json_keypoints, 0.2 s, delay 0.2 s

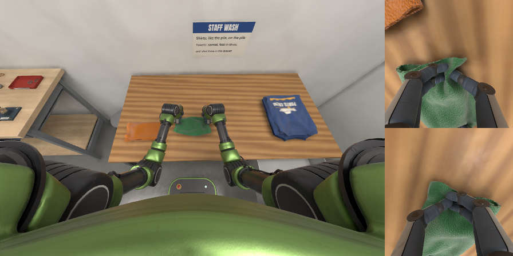R 570 -104 839, -2 -1 -100, -88 -47 2, 0, tips 0 -2 140, 12 3 143, -12 6 143. L 577 96 841, 0 0 -100, 92 -40 0, 3, tips 0 9 141, 12 -9 144, -12 -13 144. Base. Head 0 63. Camera 94 0 1664, 45 0 -89, 0 -100 0
{"right": {"points": [572.7, -103.1, 959.3, 578.7, -99.2, 839.0, 561.0, -108.5, 839.5], "thumb": [0.0, -1.6, 139.8], "index": [11.5, 3.4, 142.6], "middle": [-11.5, 6.1, 143.2]}, "left": {"points": [577.4, 96.4, 960.8, 587.8, 91.6, 840.8, 566.9, 100.6, 840.8], "thumb": [0.0, 9.0, 141.4], "index": [11.5, -9.0, 143.6], "middle": [-11.5, -12.7, 144.3]}, "base": [0.0, 0.0, 0.000], "head": [-0.002, 1.099]}

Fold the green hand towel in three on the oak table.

{"right": {"points": [572.8, -102.9, 961.0, 578.7, -99.1, 840.8, 561.0, -108.4, 841.3], "thumb": [0.0, 11.5, 133.2], "index": [11.5, -9.1, 137.3], "middle": [-11.5, -8.1, 137.6]}, "left": {"points": [578.5, 95.2, 964.3, 587.4, 90.9, 844.3, 569.1, 98.9, 844.3], "thumb": [0.0, -6.6, 133.5], "index": [11.5, 3.0, 138.6], "middle": [-11.5, 1.4, 138.9]}, "base": [0.0, 0.1, 0.000]}
